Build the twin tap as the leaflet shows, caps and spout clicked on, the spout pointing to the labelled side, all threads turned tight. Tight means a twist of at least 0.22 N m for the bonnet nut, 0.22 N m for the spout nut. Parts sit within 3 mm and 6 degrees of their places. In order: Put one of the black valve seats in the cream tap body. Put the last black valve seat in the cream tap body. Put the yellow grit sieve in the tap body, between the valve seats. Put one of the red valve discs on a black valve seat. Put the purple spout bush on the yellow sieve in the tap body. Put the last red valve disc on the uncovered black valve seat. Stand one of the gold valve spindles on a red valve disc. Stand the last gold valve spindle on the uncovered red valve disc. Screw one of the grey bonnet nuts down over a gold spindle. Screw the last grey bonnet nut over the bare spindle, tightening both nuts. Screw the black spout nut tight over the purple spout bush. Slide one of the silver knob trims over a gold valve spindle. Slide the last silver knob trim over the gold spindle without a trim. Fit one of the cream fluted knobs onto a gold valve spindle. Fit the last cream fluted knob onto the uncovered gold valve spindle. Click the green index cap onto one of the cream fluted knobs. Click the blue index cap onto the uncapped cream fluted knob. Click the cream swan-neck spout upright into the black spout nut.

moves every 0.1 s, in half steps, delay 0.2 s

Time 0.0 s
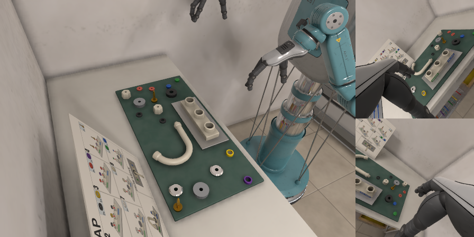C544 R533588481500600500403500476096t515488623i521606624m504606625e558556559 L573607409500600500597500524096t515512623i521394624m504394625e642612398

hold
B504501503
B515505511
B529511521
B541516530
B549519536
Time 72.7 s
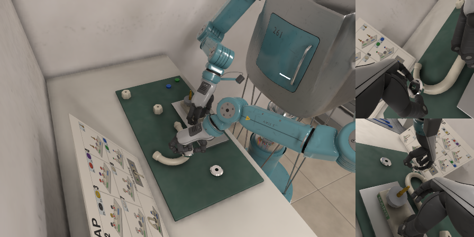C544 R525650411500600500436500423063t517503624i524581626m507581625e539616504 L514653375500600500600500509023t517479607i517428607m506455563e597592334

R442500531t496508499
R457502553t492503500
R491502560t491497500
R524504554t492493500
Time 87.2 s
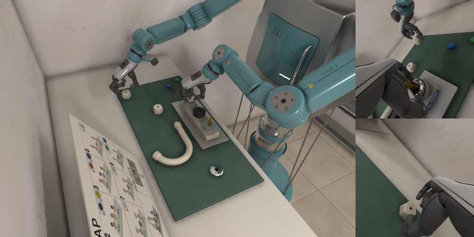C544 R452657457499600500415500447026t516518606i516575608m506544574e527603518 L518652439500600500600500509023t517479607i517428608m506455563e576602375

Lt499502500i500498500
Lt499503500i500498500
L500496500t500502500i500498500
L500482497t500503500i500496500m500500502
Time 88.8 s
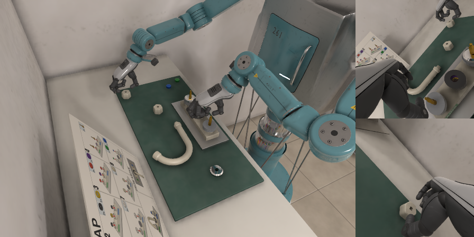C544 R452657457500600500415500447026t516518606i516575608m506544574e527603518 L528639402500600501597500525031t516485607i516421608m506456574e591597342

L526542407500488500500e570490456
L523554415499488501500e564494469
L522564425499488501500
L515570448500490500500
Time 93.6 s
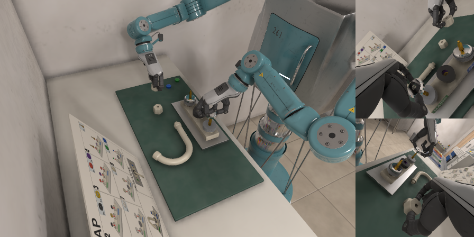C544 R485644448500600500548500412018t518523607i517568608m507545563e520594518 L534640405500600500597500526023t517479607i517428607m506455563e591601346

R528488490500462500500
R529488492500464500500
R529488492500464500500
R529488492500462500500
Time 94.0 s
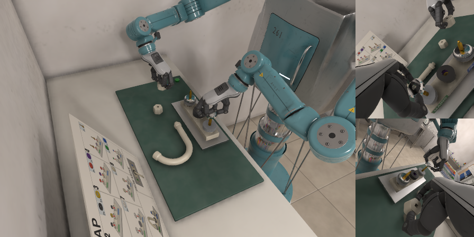C544 R491641446500600500571500429018t518523607i517568608m507545563e518593514 L534640405500600500597500526023t517479607i517428607m506455563e591601346

R531490490501462499500
R531490490501462499500
R529490492500464500500
R529490492500464500500
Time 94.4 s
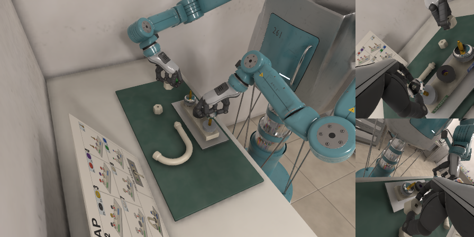C544 R498639444500600500587500451018t518523607i517568608m507545563e517592509 L534640405500600500597500526023t517479607i517428607m506455563e591601346

R529490492500462500500e491488478
R531490490501462499500e485478481
R529490492501464499500e484474482
R529492492500464500500e486476482
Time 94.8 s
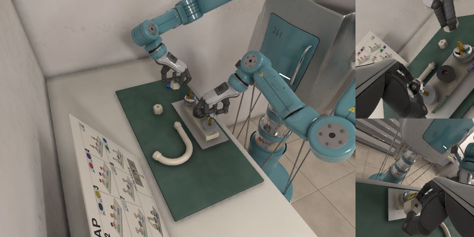C544 R503637443500600500597500474018t518523607i517568608m507545563e515591505 L534640405500600500597500526023t517479607i517428607m506455563e591601346

R529492492500462500500e486474479
R532494492499462499500e488478478 Lt501494498
R531496490499462499500e491482478
R529498492500462500500e492482473
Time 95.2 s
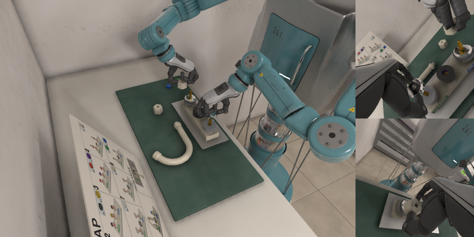C544 R510635441500600500600500502018t518523607i517568608m507545563e512586501 L534640405500600500597500526023t517479607i517428607m506455563e591600346

R528506493501464499500e493482472
R525512493501466499500e495484473
R513510495500478500500e496490483
R504504498
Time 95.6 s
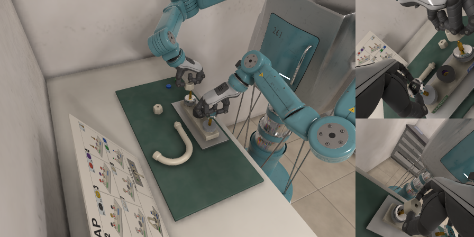C544 R517636439500600500595499532018t518523607i517568608m507545563e510582495 L534640405500600500597500526023t517479607i517428607m506455563e591601346

hold
hold
hold
hold
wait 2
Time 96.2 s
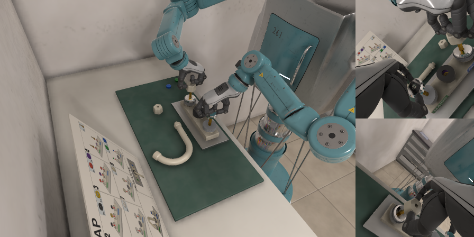C544 R518637439500600500592500538018t518523607i517568608m507545563e510581493 L534640405500600500597500526023t517479607i517428607m506455563e591601346

hold
L501506499
L501512499501500499500
L501520499
L501528499
L500532500
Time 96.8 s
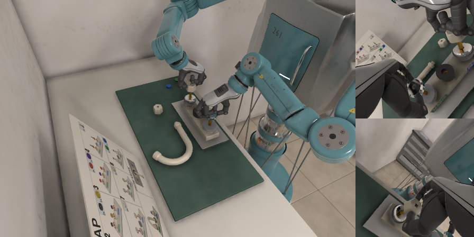C544 R518637439500600500592500538018t518523607i517568608m507545563e510581493 L534642405501600501597499526023t517479607i517428607m506455563e592601346

L500532500
L500528500e504502501
L500522500
L500514500
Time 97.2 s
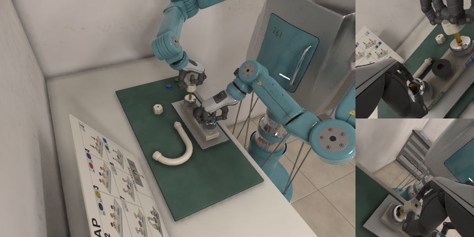C544 R518637439500600500592500538018t518523607i517568608m507545563e510581493 L534648405501600501597499526023t517479606i517428607m506455563e594603346

L500512500
hold
hold
hold
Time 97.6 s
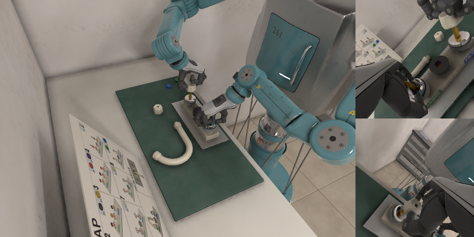C544 R518637439500600500592500538018t518523607i517568608m507545563e510581493 L534651405500600501597499526023t517479606i517428607m506455563e594604346

Lt500497499i500503500
L500498500t500499500i500501500
Lt500501500i500499500
Lt500502500i500498499
Lt499503500i500498499
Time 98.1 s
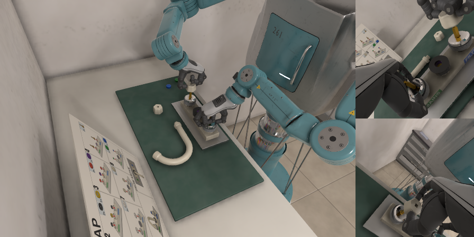C544 R518637439500600500592500538018t518523607i517568608m507545563e510581493 L534652405501600501597499526023t517479607i517428608m506455563e594604346

L500496500t499503500i500497500
L500478500t500503500m500501502
L499460501500502500500t500502500m500501505
L492450503500512500500m500502507
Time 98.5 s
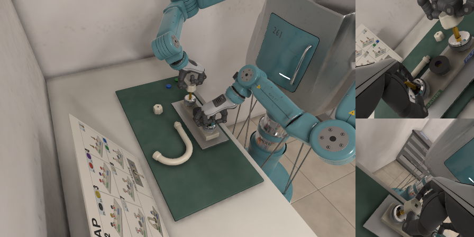C544 R518637439500600500592500538018t518523607i517568608m507545563e510581493 L534651405501600501597499526027t516482607i517425607m506455563e594603346

L480452507500526500500m500501507
L466464510500532500500i499499500m500500506
L455476513500534500500
L450488514500536500500m500499503e470468497
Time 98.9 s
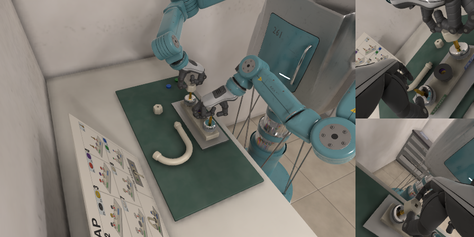C544 R518637439500600500592500538018t518523607i517568608m507545563e510581493 L532642405500600501599499517029t516484607i517423608m506457570e592600344

L448496515500536500500
L448504515500536500500m500500501
L448510515500536500500
Rt499505498 L451518515500534503500
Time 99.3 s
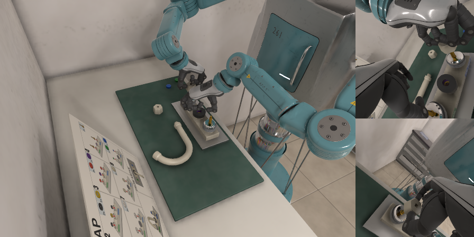C544 R518637439500600500592500538018t518523607i517568608m507545563e510581493 L522639408501600500600499491029t516484607i516423608m506456574e586593344

L455526513501534501500
L461534510501536501500
L466538510501536501500
L478546507499534501500
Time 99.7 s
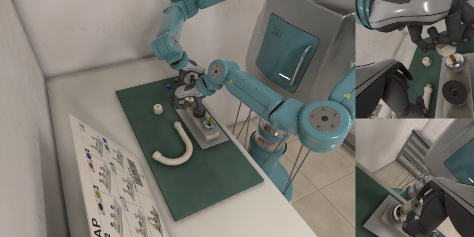C544 R518637439500600500592500538018t517523607i517568608m507545563e510581493 L512642411501600500594499465029t516484607i516422608m506456574e581590347

L486546503499532501500
L494530500501520501500
hold
hold
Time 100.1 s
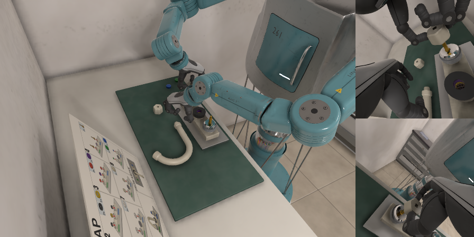C544 R518637439500600500592500538018t517524607i517568608m507545563e510581493 L506652413500600499582499443029t516484607i516422608m506456574e578590351

hold
R500504503499500501500
R500510503500502503500
R501516501500502503500
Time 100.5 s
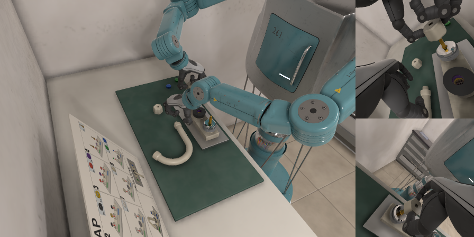C544 R518637439500600500592500538018t517524607i517568608m507545563e510581493 L506653413500600500580500440029t516484607i516422608m506456574e578590351

R500518500
R500522500
R500526500
R500526500
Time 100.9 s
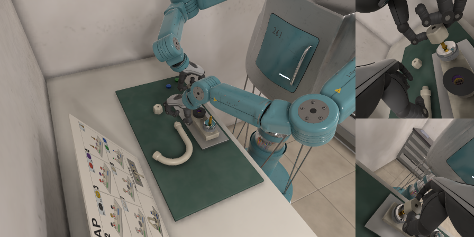C544 R518640439499600500593501537018t517524607i517568608m507545563e510582494 L506653413500600500580500440029t516484607i516422608m506456574e578590351

R500524500
R500514500
R500506500
hold
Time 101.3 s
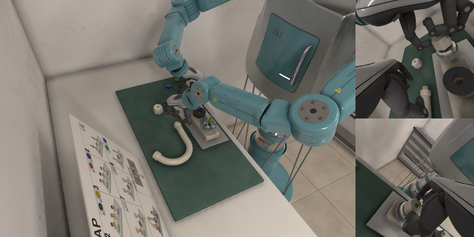C544 R518645439499600500593501537018t517524607i517568608m507545563e511584493 L506653413500600500580500440029t516484607i516422608m506456574e578590351

hold
R500498500t500504498i501495498
Rt500501499i500498499
R500498500t500499500i500501500
R500498500t500498500i500501500
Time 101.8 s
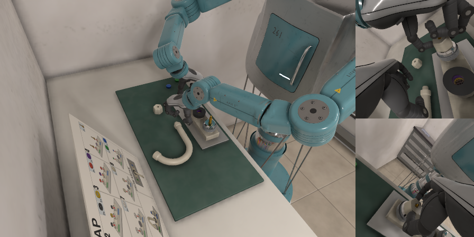C544 R518646439499600500593501538018t517524607i518568608m507545563e511585493 L506653413500600500580500440029t516484607i516422608m506456574e578590351

Rt500497500i500502500
R500498500t500497500i500502500
R500486500500508500500t499496500i499504500
R497476500500518500500t499499500m500499504
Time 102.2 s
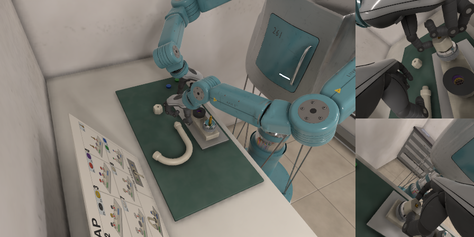C544 R518645439499600500593501538020t517522607i517570608m507545563e511584493 L506653413500600500580500440029t516484607i516422608m506456574e578590351

R492476503500528500500m500500506
R487482505500534500500t500501500m500500507
R485486508499538499500m500500506
R482490508499538499500m499499505
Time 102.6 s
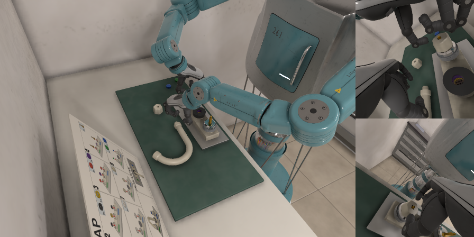C544 R517641439498600500597501526024t516519607i517574608m507544566e511583496 L506653413500600500580500440029t516484607i516422608m506456574e578590351

R479492508500538500500e499492534
R479494508500540500500m500500502e500490533 Le496492499
R479496508500540500500
R481498509500538500500
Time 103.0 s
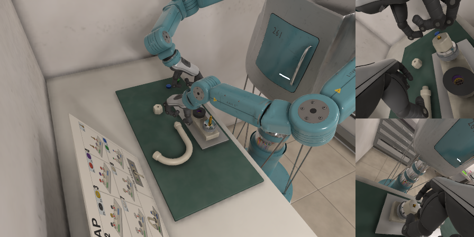C544 R514639441499600500600501498024t516520607i516574608m506543573e511582503 L506653413500600500580500440029t516484607i516422608m506456574e578590351

R481498509500538500500m500500501
R481498509499538499500
R479498508499538499500
R479498508500538500500
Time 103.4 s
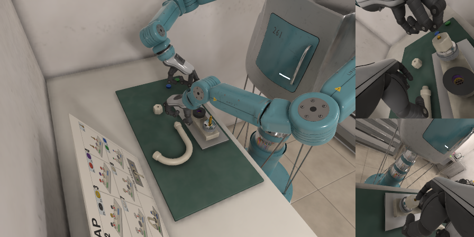C544 R509638443499600501595501469024t516520607i516574608m507544574e511582510 L506653413500600500580500440029t516484607i516422608m506456574e577589350

R479500508500538500500
R481502509500538500500
R479500511500538500500
R479500511500538500500
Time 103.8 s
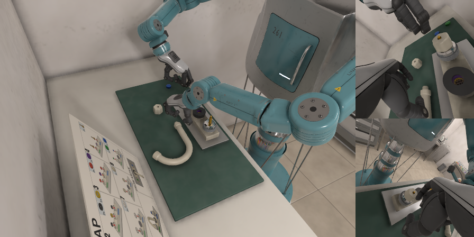C544 R505638444500600501583501444024t516520607i516574608m506543574e513582517 L506653413500600500580500440029t516484607i516422608m506456574e577589350

R479502508500538500500
R479502508499538501500e508490529
R479502508499538501500
R478500509500538500500
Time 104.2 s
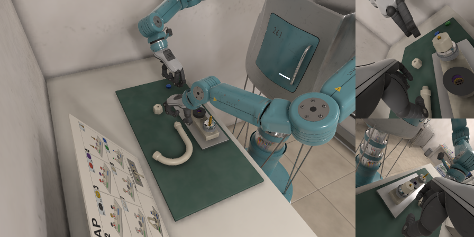C544 R501638446500600501566501425024t516520607i516574608m506543574e515581524 L506653413500600500580500440029t516484607i516422608m506456574e577589350

R481502509500538500500
R481502509500538500500
R479502508500538500500
R479502508500538500500
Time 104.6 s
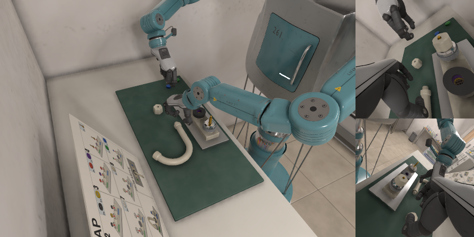C544 R496639448500600501539501408024t516520607i516574608m506543574e517580530 L506653413500600500580500440029t516484607i516422608m506456574e577589351

R481504509499538501500
R481504509499538501500
R479502508500538500500
R479504508500538500500 L497500503t500498500i501502500
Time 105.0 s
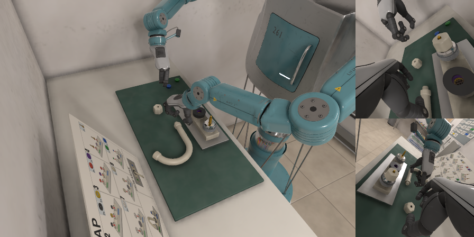C544 R491639450500600501511501401024t516520607i516574608m506543574e520579535 L506653413500600500580500440029t516484607i516422608m506456574e577589351

R481504509500538500500 L484502518m500500499
R481504509500538500500 L470502535i500502500m499500500
R479504508499538501500 L456504551m499500500
R479504508499540501500 L446506559m500500501
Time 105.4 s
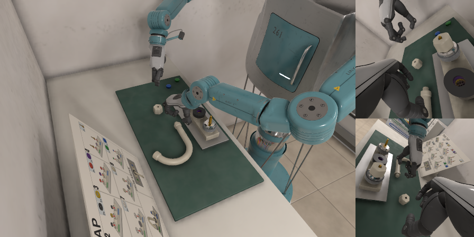C544 R487640452500600501483501401024t516520607i516574608m506543574e521578538 L505653414500600500580500440028t516483607i517424608m506456574e576589352

R481506509500540500500e503498506 L442508563
R481506509500538500500 L446510562
R479504508500538500500 L454514553499500501500
R482506508500538500500 L465518538
